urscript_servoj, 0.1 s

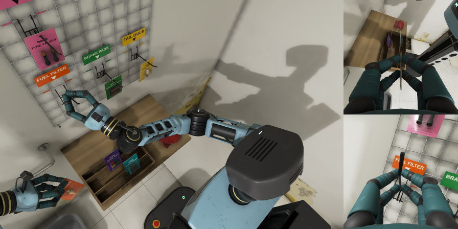R joints 65 -12 -65 82 -36 -59 142, 582 197 1219, 91 32 27, 22 -92 33, 0, tips 19 -6 131, 19 8 130, -19 8 131, -19 -9 131. L joints 52 74 -36 79 131 -107 25, 425 363 1048, -13 -78 -61, -96 -6 28, 0, tips 19 6 130, 19 -6 130, -19 -6 130, -19 6 130. Torso joints 666. Base. Camera 148 285 1818, 29 -42 -86, -66 -73 14
servoj([1.1312, -0.2110, -1.1314, 1.4269, -0.6284, -1.0273, 2.4733]) # right
rq_move(255) # right
set_thumb([0.019, -0.006, 0.131]) # right
set_index([0.019, 0.008, 0.130]) # right
set_middle([-0.019, 0.008, 0.131]) # right
set_ring([-0.019, -0.009, 0.131]) # right
servoj([0.9089, 1.2948, -0.6331, 1.3749, 2.2887, -1.8752, 0.4439]) # left
rq_move(255) # left
set_thumb([0.019, 0.006, 0.130]) # left
set_index([0.019, -0.006, 0.130]) # left
set_middle([-0.019, -0.006, 0.130]) # left
set_ring([-0.019, 0.006, 0.130]) # left
set_torso([0.666])
set_base([0.000, 0.000, 0.0000])

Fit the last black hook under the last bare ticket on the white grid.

servoj([1.1470, -0.2240, -1.1199, 1.3582, -0.6422, -0.9848, 2.4984]) # right
set_thumb([0.019, -0.003, 0.130]) # right
set_index([0.019, 0.004, 0.129]) # right
set_middle([-0.019, 0.002, 0.129]) # right
set_ring([-0.019, -0.003, 0.129]) # right
servoj([0.9081, 1.2961, -0.6326, 1.3762, 2.2905, -1.8748, 0.4440]) # left
set_thumb([0.019, -0.007, 0.124]) # left
set_index([0.019, 0.015, 0.118]) # left
set_middle([-0.019, 0.017, 0.116]) # left
set_ring([-0.019, -0.014, 0.118]) # left
set_base([0.000, 0.000, 0.0001])
